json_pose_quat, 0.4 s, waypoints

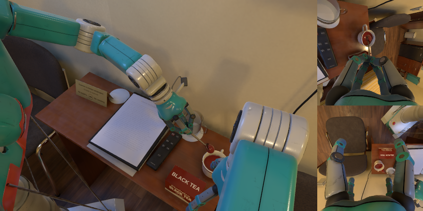R 519 -197 1066, 0 0 -100, 0 100 0, 126, tips 0 -73 123, 72 0 123, 0 72 123, -72 0 123. L 526 51 947, 50 -38 -78, 86 6 52, 0, tips 0 2 121, 5 0 122, 0 -7 122, -7 0 122. Camera 369 -325 1517, 12 64 -76, 98 -21 -2
{"right": {"position": [0.519, -0.197, 1.066], "rotation": [0.001, 0.001, -1.000, 0.000], "gripper": 0.126, "thumb": [0.000, -0.073, 0.123], "index": [0.072, 0.000, 0.123], "middle": [0.000, 0.072, 0.123], "ring": [-0.072, 0.000, 0.123]}, "left": {"position": [0.526, 0.051, 0.947], "rotation": [0.326, 0.684, 0.650, 0.053], "gripper": 0.000, "thumb": [0.000, 0.002, 0.121], "index": [0.005, 0.000, 0.122], "middle": [0.000, -0.007, 0.122], "ring": [-0.007, 0.000, 0.122]}}

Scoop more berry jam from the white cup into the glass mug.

{"right": {"position": [0.518, -0.197, 1.066]}, "left": {"position": [0.528, 0.028, 0.928], "rotation": [0.318, 0.747, 0.580, 0.068], "thumb": [-0.001, -0.014, 0.109], "index": [-0.023, -0.008, 0.098], "middle": [-0.003, 0.032, 0.076], "ring": [0.033, -0.001, 0.066]}}
